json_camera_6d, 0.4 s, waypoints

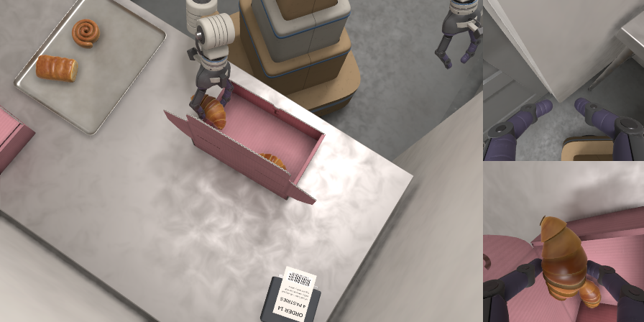R -73 -130 1289, -8 62 78, 76 -47 45, 45, tips 0 -31 146, 0 31 147. L 543 -254 1313, 19 68 70, -94 33 -7, 26, tips 0 22 146, 0 -21 146. Base. Camera 1360, -1 -22 -98
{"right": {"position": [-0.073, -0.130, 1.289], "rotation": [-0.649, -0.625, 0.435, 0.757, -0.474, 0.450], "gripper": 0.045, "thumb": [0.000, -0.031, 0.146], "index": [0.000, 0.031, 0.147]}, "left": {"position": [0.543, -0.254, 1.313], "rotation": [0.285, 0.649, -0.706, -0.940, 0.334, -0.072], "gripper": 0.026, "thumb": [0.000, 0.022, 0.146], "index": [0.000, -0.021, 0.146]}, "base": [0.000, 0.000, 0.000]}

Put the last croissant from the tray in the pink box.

{"right": {"position": [-0.019, -0.095, 1.281], "rotation": [-0.858, -0.392, 0.331, 0.512, -0.710, 0.484], "gripper": 0.030, "thumb": [0.000, -0.028, 0.145], "index": [0.000, 0.027, 0.146]}, "left": {"position": [0.544, -0.253, 1.313], "rotation": [0.285, 0.648, -0.706, -0.940, 0.334, -0.073], "gripper": 0.026, "thumb": [0.000, 0.022, 0.146], "index": [0.000, -0.021, 0.146]}, "base": [0.000, 0.000, 0.000]}
